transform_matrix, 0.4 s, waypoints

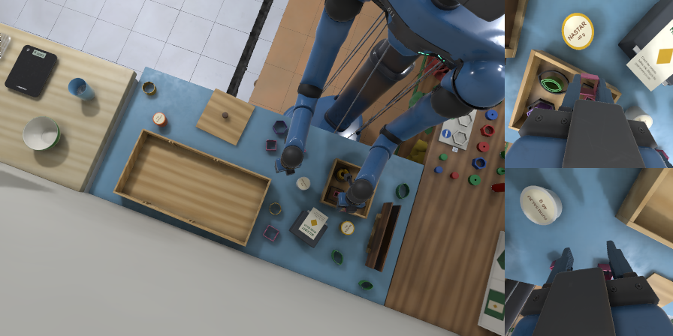R 485 6 87, 3 2 -100, 86 -51 2, 63. L 431 298 88, 20 18 -96, 67 -74 0, 30. Base. Camera 724 44 1371, -11 -10 -99, -72 70 0
right matrix: 0.514 0.857 0.029 0.485 0.857 -0.515 0.018 0.006 0.030 0.015 -0.999 0.087; gripper: 0.063
left matrix: 0.718 0.668 0.197 0.431 0.644 -0.744 0.177 0.298 0.264 0.000 -0.964 0.088; gripper: 0.030
base: 0.000 0.000 0.000

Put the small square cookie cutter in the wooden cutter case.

right matrix: 0.514 0.857 0.029 0.485 0.857 -0.515 0.019 0.006 0.031 0.015 -0.999 0.087
left matrix: 0.858 0.458 0.232 0.401 0.442 -0.889 0.121 0.257 0.262 -0.001 -0.965 0.080; gripper: 0.020
base: 0.000 0.000 -0.001
